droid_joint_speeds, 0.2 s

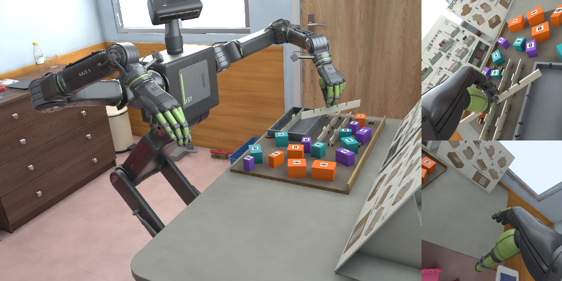R joints 35 106 -8 110 102 -75 18, 377 -441 252, 0 0 -100, 100 0 0, 96, tips 15 -12 123, 21 106 124, 4 106 125, -13 107 122, -28 104 102. L joints 115 64 -112 105 97 -50 5, 506 255 119, 3 0 -100, -81 58 -2, 0, tips 15 -40 124, 24 -54 125, 6 -53 125, -10 -40 59, -21 -39 53. Torso joints 340. Camera 1075 -1122 658, -58 70 -41, 79 60 -10

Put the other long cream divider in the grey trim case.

[-0.01, 0.00, 0.02, 0.00, 0.00, -0.01, 0.00, 0.00, 0.000, 0.000, 0.000, 0.000, 0.000, 0.000, 0.000, 0.000, 0.000, 0.000, 0.000, 0.000, 0.000, 0.000, 0.000, -0.55, -0.04, 0.65, -0.53, 1.24, -0.58, -2.30, 1.00, 0.000, 0.000, 0.000, 0.000, 0.000, 0.000, 0.000, 0.000, 0.000, -0.001, -0.002, -0.006, -0.002, -0.006, -0.008, -0.002]
